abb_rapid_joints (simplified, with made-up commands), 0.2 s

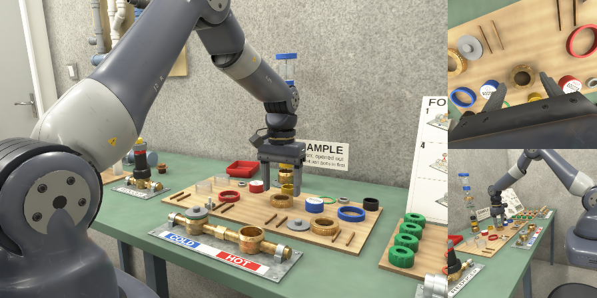R joints 4 54 65 0 62 -3, 614 -35 51, -1 0 -100, 1 100 0, 73. Torso joints 466. Base. Camera -89 -372 340, 79 57 -23, 58 -81 -4
MoveAbsJ [3.6,53.6,65.0,0.0,61.8,-3.3], v10, fine, tool0;
g_MoveTo 73.1;
Set_torso [466.5];
Set_base [0.0,0.0,0.0];

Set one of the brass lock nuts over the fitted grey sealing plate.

MoveAbsJ [3.7,54.2,65.2,0.0,61.0,-3.3], v40, fine, tool0;
